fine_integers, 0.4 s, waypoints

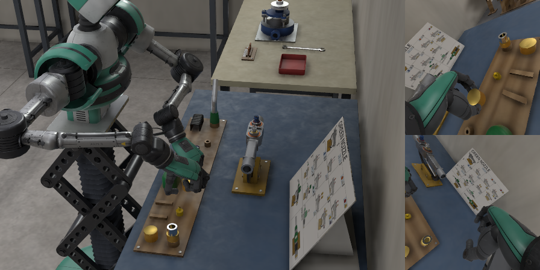R 412 -410 1044, 0 0 -100, 90 43 0, 27, tips 16 17 107, 16 76 107, 6 44 74, -10 40 66, -21 39 60. L 342 -133 874, 3 -2 -100, -82 58 -3, 35, tips 15 -21 124, 24 -71 126, 7 -71 125, -10 -40 60, -21 -40 55. Base. Camera 731 -1568 1969, -19 83 -53, 98 21 -3
41156,-40963,104386,16722,26574,-68,2730,1643,1749,10679,1618,7586,10747,595,4373,7399,-1017,4033,6620,-2133,3877,5988,34158,-13262,87438,-14383,27757,-418,3464,1473,-2120,12438,2445,-7064,12560,653,-7105,12486,-1004,-4022,6030,-2133,-3991,5454,0,0,0

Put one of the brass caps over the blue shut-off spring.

41187,-40879,104449,16720,26571,-77,2739,1568,1766,10686,1615,7590,10742,596,4374,7409,-1023,4054,6628,-2103,3868,5995,39107,-6161,93630,-18647,25044,-420,1956,1673,-3920,12038,2245,-6064,12360,553,-6405,12286,-1004,-4123,5730,-2143,-4097,5191,4,-1,-1
